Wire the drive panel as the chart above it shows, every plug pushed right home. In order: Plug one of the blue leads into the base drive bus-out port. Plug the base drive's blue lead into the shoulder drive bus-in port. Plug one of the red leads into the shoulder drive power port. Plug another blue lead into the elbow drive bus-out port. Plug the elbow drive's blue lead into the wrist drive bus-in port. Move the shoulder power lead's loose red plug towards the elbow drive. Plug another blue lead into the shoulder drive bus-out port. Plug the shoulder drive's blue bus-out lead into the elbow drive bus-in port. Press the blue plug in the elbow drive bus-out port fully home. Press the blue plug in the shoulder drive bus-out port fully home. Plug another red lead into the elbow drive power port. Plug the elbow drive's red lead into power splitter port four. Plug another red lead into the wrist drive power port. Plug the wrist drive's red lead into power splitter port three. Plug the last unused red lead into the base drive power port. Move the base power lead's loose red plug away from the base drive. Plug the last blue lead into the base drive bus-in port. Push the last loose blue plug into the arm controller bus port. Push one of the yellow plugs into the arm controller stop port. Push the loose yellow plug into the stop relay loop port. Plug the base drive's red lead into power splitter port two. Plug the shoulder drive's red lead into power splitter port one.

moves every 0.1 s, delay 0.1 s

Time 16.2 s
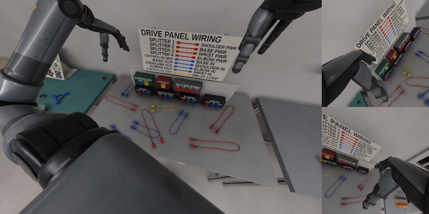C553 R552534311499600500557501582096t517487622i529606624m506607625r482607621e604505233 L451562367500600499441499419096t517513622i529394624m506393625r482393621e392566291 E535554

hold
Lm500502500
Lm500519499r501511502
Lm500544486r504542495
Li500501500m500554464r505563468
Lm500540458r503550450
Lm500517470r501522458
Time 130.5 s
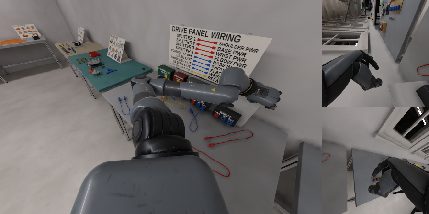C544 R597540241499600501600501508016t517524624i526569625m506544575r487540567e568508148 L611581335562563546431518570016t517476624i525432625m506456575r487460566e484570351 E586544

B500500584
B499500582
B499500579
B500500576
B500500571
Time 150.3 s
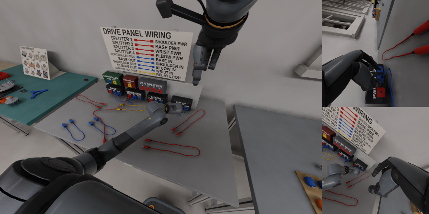C544 R528540320499600500534501594016t517524624i526569625m506544575r487540567e599508258 L530633372525571566404525509015t515475623i525433624m506455569r487459561e431617286 E520544

R500500499 L456496470486494503500
R500500500 L451497479485494503500m500501503r500500502e469493481
L448499486484494503500e469488485
L446499490483494503500m500500501r500500501e469485488
L445499492482494502500
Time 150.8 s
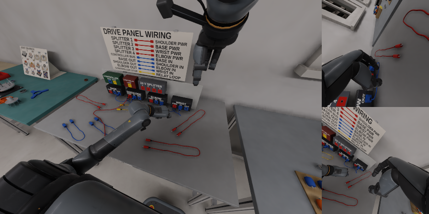C544 R528540320499600500534501594016t517524624i526569625m506544575r487540567e599508258 L504632358514587548402520493016t517476624i525432625m506456574r487460566e415615274 E520544

L445499492482493502500
L445499492482493502500
L445499492481493501500
L445499492481493500500
L444499492481493500500e485488489
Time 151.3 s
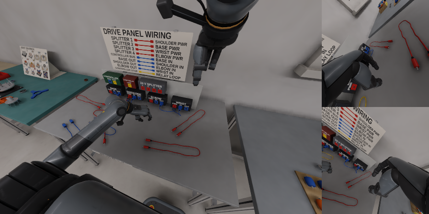C544 R528540320499600500534501594016t517524624i526569625m506544575r487540567e599508258 L474632353508598518404513475016t517476624i525432625m506456575r487460567e401605268 E520544

L443500492481493500500
L443500492482493499500
L444500493483493499500
L444500493484494499500
L443500492485494498500
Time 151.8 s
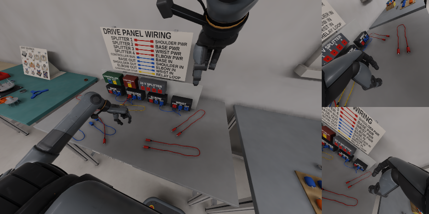C544 R528540320499600500534500594016t517524624i526569625m506544575r487540567e599508258 L444632348510599488408504460016t517476624i525432625m506456575r487460567e394599262 E520544

L443500492487495498500
L447501492489496498500
L453503493491497499500
L464508494494498499500
L476511496498499500500
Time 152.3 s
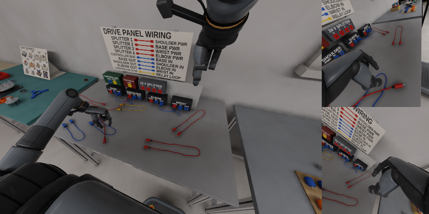C544 R528540320499600500534500594016t517524624i526569625m506544575r487540567e599508258 L417632343515594470412499453016t517476624i525432625m506456575r487460567e390594260 E520544

L489508498
L497503499
hold
hold
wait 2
L504507488500502498500t500496499i500503499
